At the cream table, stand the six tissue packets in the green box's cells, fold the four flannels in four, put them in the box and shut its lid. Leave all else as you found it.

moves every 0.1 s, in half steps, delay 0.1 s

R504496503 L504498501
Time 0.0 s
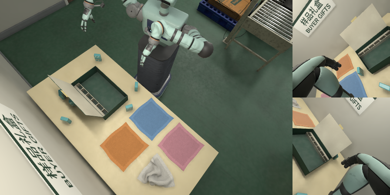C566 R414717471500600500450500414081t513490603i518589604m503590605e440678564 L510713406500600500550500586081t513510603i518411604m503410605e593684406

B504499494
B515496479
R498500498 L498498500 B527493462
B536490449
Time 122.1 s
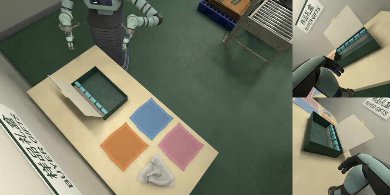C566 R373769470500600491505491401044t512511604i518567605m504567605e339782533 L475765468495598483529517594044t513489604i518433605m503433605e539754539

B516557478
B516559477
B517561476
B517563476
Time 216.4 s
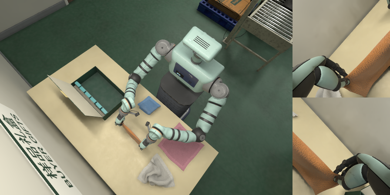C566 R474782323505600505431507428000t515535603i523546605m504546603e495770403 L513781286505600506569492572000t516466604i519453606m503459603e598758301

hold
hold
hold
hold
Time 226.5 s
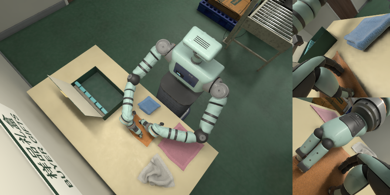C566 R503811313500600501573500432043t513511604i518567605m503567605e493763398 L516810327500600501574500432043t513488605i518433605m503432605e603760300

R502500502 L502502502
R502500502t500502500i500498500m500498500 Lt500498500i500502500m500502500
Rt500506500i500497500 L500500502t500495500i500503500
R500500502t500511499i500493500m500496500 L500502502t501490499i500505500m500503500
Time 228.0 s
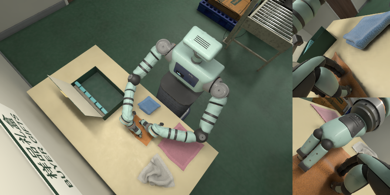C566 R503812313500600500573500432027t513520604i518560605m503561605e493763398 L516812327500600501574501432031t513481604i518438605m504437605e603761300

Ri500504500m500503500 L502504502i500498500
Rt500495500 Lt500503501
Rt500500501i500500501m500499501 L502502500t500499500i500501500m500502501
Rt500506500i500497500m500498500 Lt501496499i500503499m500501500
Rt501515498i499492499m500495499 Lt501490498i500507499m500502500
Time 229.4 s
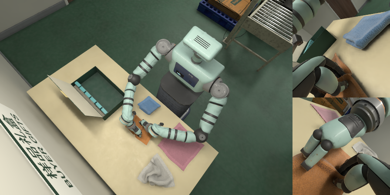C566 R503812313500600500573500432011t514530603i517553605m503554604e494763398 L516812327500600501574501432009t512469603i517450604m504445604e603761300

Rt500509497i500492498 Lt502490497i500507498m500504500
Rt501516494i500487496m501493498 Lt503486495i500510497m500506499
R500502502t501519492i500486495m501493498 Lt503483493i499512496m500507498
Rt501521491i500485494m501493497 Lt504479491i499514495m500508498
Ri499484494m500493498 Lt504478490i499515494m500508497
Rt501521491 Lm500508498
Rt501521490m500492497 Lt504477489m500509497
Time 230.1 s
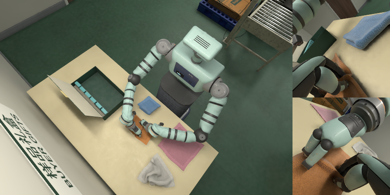C566 R503812313500600500573500432007t514532603i517552605m504551604e494763398 L516812327500600501574501432007t512469603i517452604m503447604e603761300

Rt501522490i499483493 L502502500i500515493
R500502502m500492497
Li499516493
Ri500482493
Rm501492497 Lt504477489
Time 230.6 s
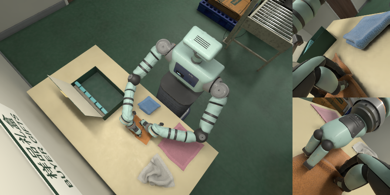C566 R503812313500600500573500432006t514532603i517552605m503551604e493763398 L515812327500600501574501432006t511469603i516452604m503448604e603761300

Lm501508497
Rt502523489
Rm500491496
hold
R502496502 L502498500t506476489
R500490502500500500500 L502492500
R499484504 L502482502498502500500
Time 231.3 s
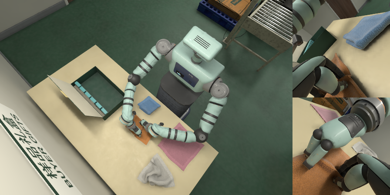C566 R503811313500600500573500432006t515532603i518551605m503550604e493763398 L516811327500600501574500432006t509469603i514452604m503449604e603760300

R499474504i499481492m501492497 L502474502
R501468504 L499470504m500506498
R501466504 L499468504
R497464506 L497464506
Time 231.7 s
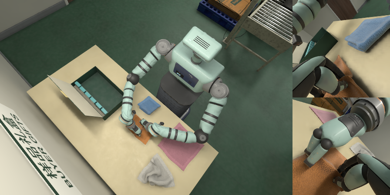C566 R503807313500600500573500432005t515532603i519551605m504549604e491762399 L515807327500600500573500432004t509469603i514452604m503451604e603758299

R494460509t501524488m500492496 L494458509i503516494m501506498
R494458509 L494456509
R494456509 L494456509i500517493m501507497
R492456509 L494456509t505475489i495514494
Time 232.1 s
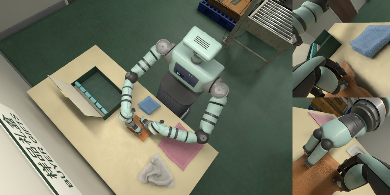C566 R501799314500600500573500432005t516532603i520551605m504549604e488758400 L514799328500600500573500432002t511468603i522455604m504451604e601753297

R492456509 L494456509i493511495m500508497
R494456509 L495458507t505475488
R495458507 L497460507t505475488i494513494m500509497
R497462507 L497462507t508475488i499516492m500509496
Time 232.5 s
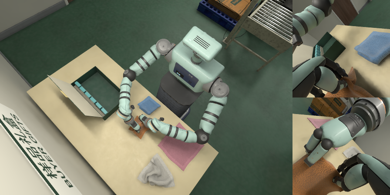C566 R500790316500600500573500432005t516532603i520551605m504549604e485754402 L513790329500600500573500432001t508467603i517455604m504451605e599748296

R499466506 L497466506i500517492
R497470504 L499472504
R499478504 L499478504
R501488504 Lm500509496
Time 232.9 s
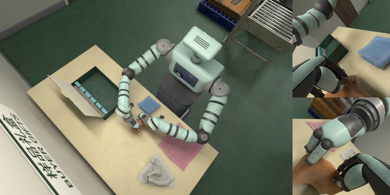C566 R499783317500600500573500432005t516532603i520551605m504549604e483751402 L512783330500600500573500432001t508467603i519455605m504451605e598744296

L502494502
hold
Lt508474487
hold
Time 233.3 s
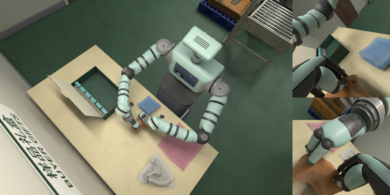C566 R498781317500600500573500432005t516532603i520551605m504549604e483750402 L512781330500600500573500432001t508467603i519456605m503452605e597743296

hold
hold
hold
hold
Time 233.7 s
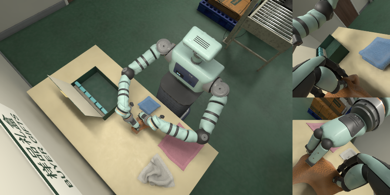C566 R499781317500600500573500432005t516532603i520551605m504549604e483750402 L512781330500600500573500432001t508467603i519456605m503452605e597743296

hold
hold
hold
hold
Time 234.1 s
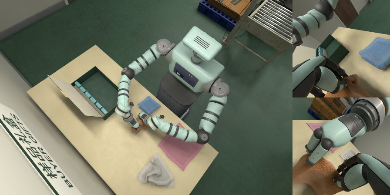C566 R499781317500600500573500432005t516532603i520551605m504549604e483750402 L512781330500600500573500432001t508467603i519456605m503452605e597743296

hold
hold
hold
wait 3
R497496507 L495498507
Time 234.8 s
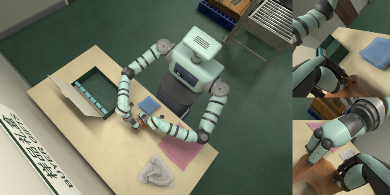C566 R499781317500600500573500432005t516532603i520551605m504549604e483750402 L512781330500600500573500432001t508467603i519456605m503452605e597743296

R490498512502500502500 L490498512502500502500
R482500519 L482498519
R477500522504500503500 L479500523503500505500
R479500523505498505500 L479502523505500505500
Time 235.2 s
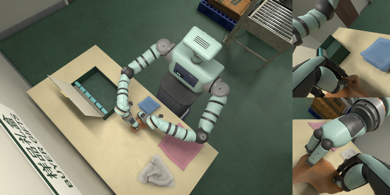C566 R496782319499600501573501432005t516532603i520551605m504549604e482750404 L509782333499600501573501432001t508467603i519456605m503452605e595744297

R484502517505500507500 L484504517505500505500
R495508507505500507500 L497508507505500507500
R507512497507500507500 L507512495506500509500
R514512490509500508500 L514514490506500509500
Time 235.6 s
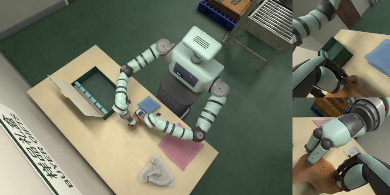C566 R492783322495600505573507432005t516532603i520550605m504549604e480750406 L505783336495600505573507432001t508467603i519456605m503452605e593747299

R516512489508500510500 L519512487506500509500
R519508487505500507500 L519508485507500507500
R521506486503500505500 L519508485505500505500
R521506484503500505500 L521506486505500505500
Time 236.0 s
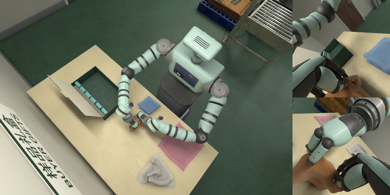C566 R495786320489599510573515433005t516532603i520550605m504548604e483749401 L508786333489599510572515432001t508467603i519455605m503452605e599752298

R521504484505500505500 L521504486505500505500
R521502484505500505500 L521504484504500503500
R521504486503500507500 L521504484504500503500
R521504486503500507500 L521504484503500505500
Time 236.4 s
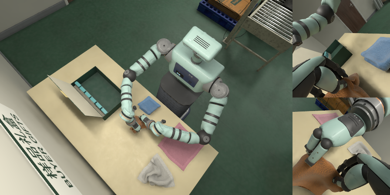C566 R499788316486598514572520433005t516531603i520550605m504548604e487748396 L512788330486598513572520433001t508467603i519455605m503452605e605755297

R521502484503500505500 L521506486505500505500
R521504484504500503500 L519504483
R521504486504500503500 L519504483504500503500
R521504486501500504500 L521504486503500505500
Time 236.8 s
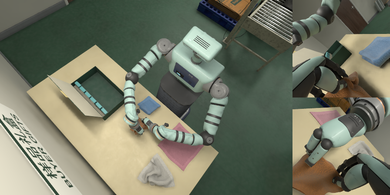C566 R504790312482597517571524434005t516531604i520550605m504548604e491747391 L517790326483597516571524434001t508467603i519455605m503451605e611758296

R521504486501500504500m500493497 L521504486
R521502486 L521504484502500502500
R521502486504498503500t501526488 L519504485504500503500
R519504485503498505500 L519504485504500503500
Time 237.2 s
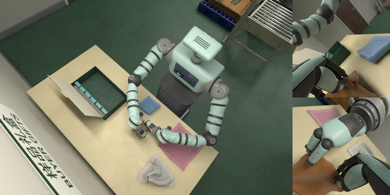C566 R508791308480596518570527434005t516531604i520549605m504548604e496746386 L521791322480596518570527434001t508467603i519455605m503451605e617760296

R519504487501500504500 L519504485504500503500
R516502491502500502500m500493497 L516502489502500502500
R511500494i497482492m500492497 L512500492
R507498497
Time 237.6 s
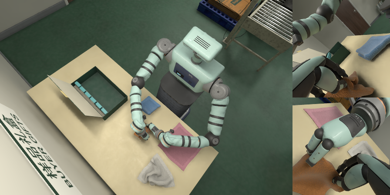C566 R512793304478595521570530436005t516531604i520549605m504548604e501744381 L525793318478595521570530435001t508467603i519455605m503451605e621761296

hold
Rt501527487 L499498504502500500500
hold
hold
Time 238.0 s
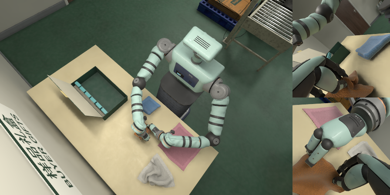C566 R513793304478595521570531436005t515531604i518549605m503547604e503744380 L525793317478595521570531435001t508467603i519455605m503451605e622762296

Ri498481492
hold
R499496506
hold
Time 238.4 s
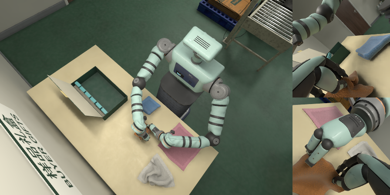C566 R513793304478595521570530436004t516531604i521549605m503547604e502744380 L526793317478595521570531435001t508467603i519455605m503451605e622762296

Rt500528486m501492496
hold
hold
R499494504
R497494506 L497496506 B500501500
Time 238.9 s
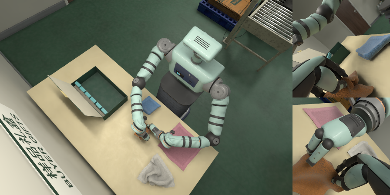C566 R512793304478595521570530436004t517530604i522548605m504547604e502744381 L525793317478595521570531435001t508467603i519455605m503451605e622762296

R494496509 L495496507 B500503500
R494498511 L494496509 B500505500
R494498511 L492496511 B500507500
R491496513 L490498512 B500508500
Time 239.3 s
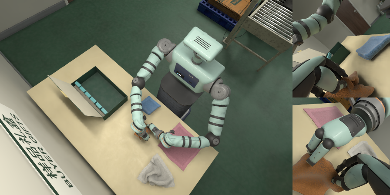C566 R512793304478595521570530436004t517530604i522548605m504547604e502745381 L525793318478595521570531435001t508467603i519455605m503451605e622762295

R487496516 L489498514 B500509500
R484498517 L485496515 B500511500
R484496519 L482496519 B500512500
R482496519 L482496519 B500513500
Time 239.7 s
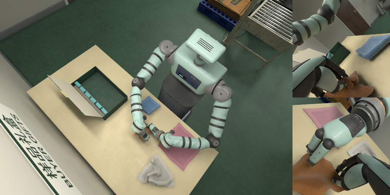C566 R512793304478595521570530435004t517530604i522548605m504547604e501746381 L525793317478595521570531435001t508467603i519455605m503451605e622762293

R480498521502500500500 L482496521 B500513500
R479498523 L482496521 B500514500
R479496525 L479496523 B500515500
R479496525 L477496524 B500516500
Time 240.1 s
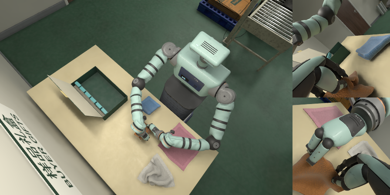C566 R512793304478595521570531436004t517530604i522548605m504547604e502747381 L525793318478595521570531435001t508467603i519455605m503451605e622762290

R477496524 L477498524 B500516500
R477496524 L477498522 B500516500
R477496524 L477496524 B500516499
R477498524 L477496524 B501516499
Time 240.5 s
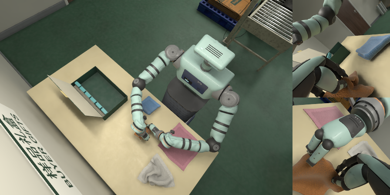C566 R512793304478595521570531436004t517530604i522548605m504547604e502747381 L525793318478595521570531435001t508467603i519455605m503451605e622763287

R479498525 L479496525 B501516500
R479496523 L480498521 B500516500
R482496521 L480498521 B500515500
R482496521 L482496521 B500514500
